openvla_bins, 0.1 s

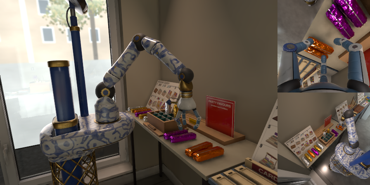R 243 166 837, 8 98 20, 87 -16 46, 63, tips 0 -40 147, 34 19 147, -34 20 147. Base. Camera 449, -5 -98 -18

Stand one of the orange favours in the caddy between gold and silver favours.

129 138 112 128 125 128 113 128 128 128 128 128 128 128 128 128 128 128 128
